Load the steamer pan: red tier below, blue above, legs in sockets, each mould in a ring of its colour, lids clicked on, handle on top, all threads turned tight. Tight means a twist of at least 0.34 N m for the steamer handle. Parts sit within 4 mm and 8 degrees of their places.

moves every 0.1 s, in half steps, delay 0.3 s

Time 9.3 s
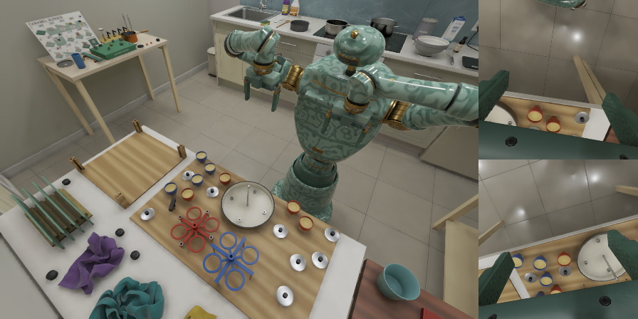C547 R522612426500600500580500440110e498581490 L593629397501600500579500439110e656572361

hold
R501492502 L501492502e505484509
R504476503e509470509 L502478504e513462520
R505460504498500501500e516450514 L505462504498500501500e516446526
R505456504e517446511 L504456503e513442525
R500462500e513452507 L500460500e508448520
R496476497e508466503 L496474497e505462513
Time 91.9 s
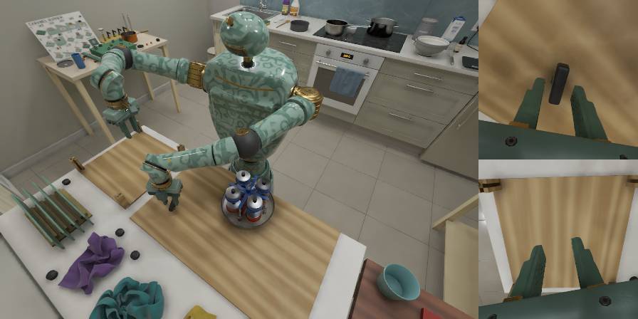C547 R400635408500600501462500407032e381589478 L437682362501600500600499492032e507611371

L502500499501500502468
hold
hold
hold
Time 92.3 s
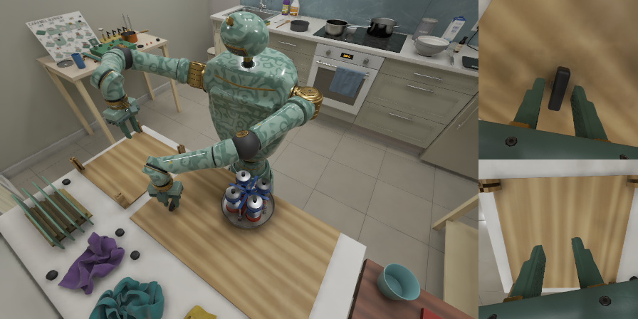C547 R400634408500600501462500407032e381589478 L437684362500600500600500493031e507613372

L501496502
L505484502500498500500
L513468500500496500500
L534450500500490500500
L556436500502484499500
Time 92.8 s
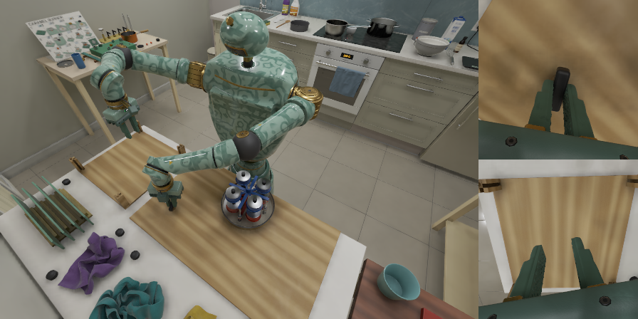C547 R400635408500600501462500407032e381589478 L437684362500600500600500493014e508613371

L574434500502480499500
L583438500502478499500
L588440500502476499500
L589440499502474499500
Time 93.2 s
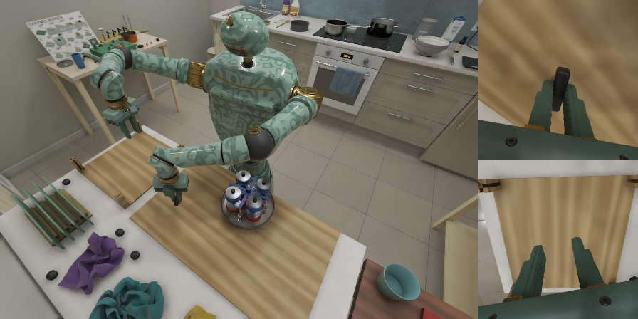C547 R400634408500600501462500407032e381589478 L446672361499600500600501502014e516604364

L589440499504474498500
L587442498503476496500
L585444499501476497500
L588446500502474499500
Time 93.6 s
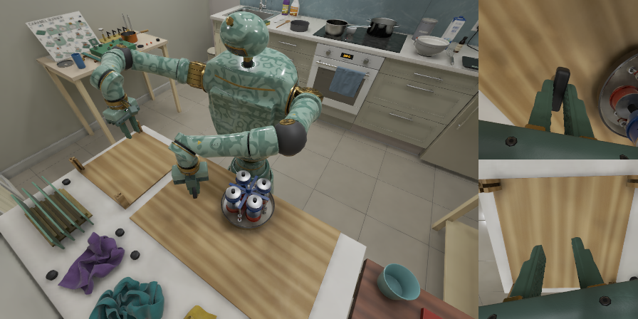C547 R400635408500600501462500407032e381589478 L465659361499600500598502520014e534590355

L587454498502476499500
L585464499501476497500
L588476500501474497500
L587488498502476499500
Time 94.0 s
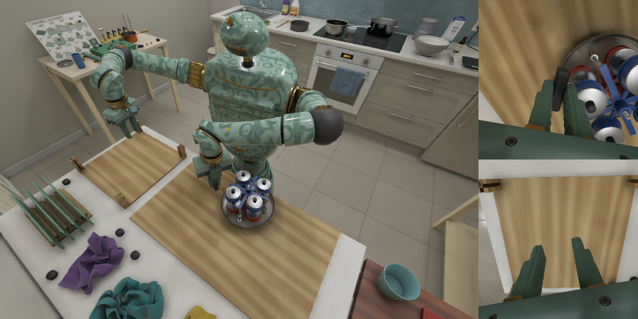C547 R400634408500600501462500407032e381589478 L483647360499600500593501538014e553578353

L563504499502482499500
L536512500502490499500
L513510500
hold
